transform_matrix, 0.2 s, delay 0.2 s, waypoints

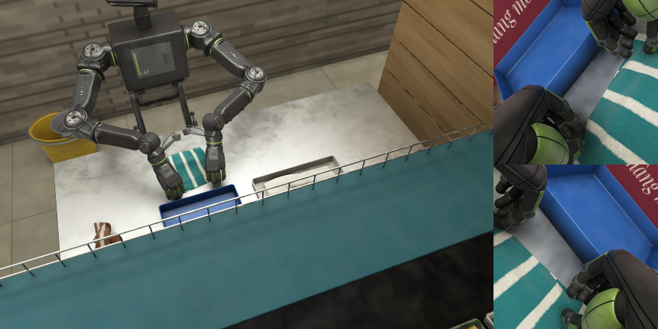R 603 -62 876, -5 -1 -100, 94 35 -5, 16, tips 15 32 123, 21 64 125, 4 63 125, -13 62 122, -28 64 109. L 589 84 873, -1 1 -100, -94 34 1, 0, tips 17 -47 118, 21 -57 122, 4 -61 123, -12 -61 122, -28 -63 110. Base. Camera 1592 -105 2164, -61 20 -77, 34 94 -2
right matrix: -0.345 0.937 -0.051 0.603 0.938 0.346 -0.006 -0.062 0.012 -0.050 -0.999 0.876; gripper: 0.016; thumb: 0.015 0.032 0.123; index: 0.021 0.064 0.125; middle: 0.004 0.063 0.125; ring: -0.013 0.062 0.122; little: -0.028 0.064 0.109
left matrix: -0.345 -0.939 -0.008 0.589 -0.939 0.345 0.005 0.084 -0.002 0.009 -1.000 0.873; gripper: 0.000; thumb: 0.017 -0.047 0.118; index: 0.021 -0.057 0.122; middle: 0.004 -0.061 0.123; ring: -0.012 -0.061 0.122; little: -0.028 -0.063 0.110
base: 0.000 0.000 0.000

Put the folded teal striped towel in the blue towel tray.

right matrix: -0.344 0.937 -0.057 0.602 0.939 0.344 -0.010 -0.063 0.010 -0.057 -0.998 0.870; gripper: 0.004; thumb: 0.016 0.042 0.121; index: 0.021 0.061 0.124; middle: 0.004 0.061 0.124; ring: -0.013 0.059 0.122; little: -0.028 0.062 0.109
left matrix: -0.344 -0.939 -0.012 0.588 -0.939 0.344 0.009 0.085 -0.004 0.014 -1.000 0.868; gripper: 0.002; thumb: 0.015 -0.042 0.121; index: 0.020 -0.056 0.124; middle: 0.004 -0.060 0.124; ring: -0.012 -0.057 0.122; little: -0.028 -0.060 0.110
